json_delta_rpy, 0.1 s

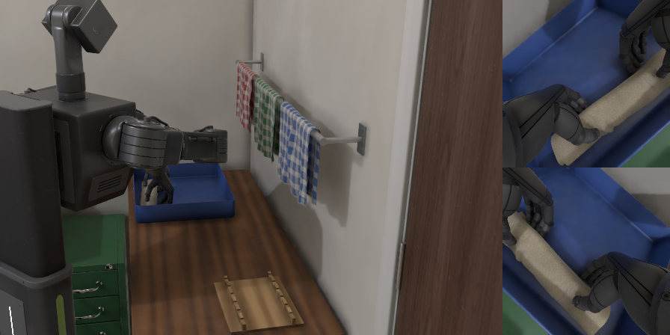R 456 154 30, -27 40 -87, 74 -49 -46, 32, tips 13 17 104, 18 62 106, 3 61 105, -11 62 102, -23 64 92. L 544 253 30, -44 22 -87, -58 67 46, 32, tips 12 -17 104, 18 -62 105, 3 -62 105, -11 -62 102, -23 -64 92. Base. Camera -822 -1154 781, 76 55 -33, 59 -81 2

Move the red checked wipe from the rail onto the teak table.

{"right": {"position": {"x": 1.5, "y": -1.3, "z": 0.5}, "rotation": {"roll": -1.0, "pitch": -1.1, "yaw": 0.0}, "grip": 0.47, "thumb": {"thumb_x": 0.0, "thumb_y": -0.9, "thumb_z": 0.0}, "ring": {"ring_x": 0.0, "ring_y": 1.4, "ring_z": 0.0}}, "left": {"position": {"x": 1.7, "y": -1.2, "z": 0.1}, "rotation": {"roll": -1.1, "pitch": -1.0, "yaw": -0.1}, "grip": 0.47, "index": {"index_x": 0.0, "index_y": -1.0, "index_z": 0.0}, "little": {"little_x": 0.0, "little_y": -1.7, "little_z": 0.0}}}
